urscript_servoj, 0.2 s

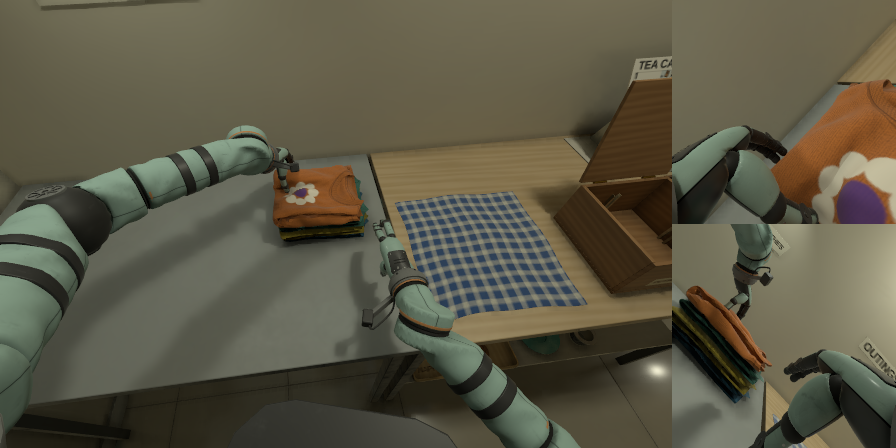R joints 15 17 -42 112 -18 -54 66, 473 -27 80, 61 17 -78, 75 21 63, 81, tips 13 -11 103, 18 89 104, 3 90 105. L joints 64 46 -64 71 60 -54 73, 659 215 82, 8 -14 -99, -99 -9 -7, 65, tips 12 -1 105, 18 -79 105, 3 -79 105. Torso joints 275. Base. Head 8 46. Camera 120 12 596, 62 10 -78, 14 -99 -1
servoj([0.2549, 0.3001, -0.7399, 1.9556, -0.3202, -0.9406, 1.1460]) # right
rq_move(0) # right
set_thumb([0.013, -0.011, 0.103]) # right
set_index([0.018, 0.089, 0.104]) # right
set_middle([0.003, 0.090, 0.105]) # right
servoj([1.1195, 0.7992, -1.1186, 1.2378, 1.0521, -0.9389, 1.2663]) # left
rq_move(49) # left
set_thumb([0.012, -0.001, 0.105]) # left
set_index([0.018, -0.079, 0.105]) # left
set_middle([0.003, -0.079, 0.105]) # left
set_torso([0.275])
set_base([0.000, 0.000, 0.0000])
set_head([0.1392, 0.8033])

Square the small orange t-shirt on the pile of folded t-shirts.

set_thumb([0.013, -0.010, 0.103]) # right
set_index([0.018, 0.089, 0.105]) # right
set_middle([0.003, 0.089, 0.105]) # right
servoj([1.1222, 0.8018, -1.1169, 1.2397, 1.0560, -0.9420, 1.2651]) # left
set_index([0.018, -0.081, 0.105]) # left
set_middle([0.003, -0.081, 0.105]) # left
set_base([0.000, 0.000, -0.0001])
set_head([0.1377, 0.8033])
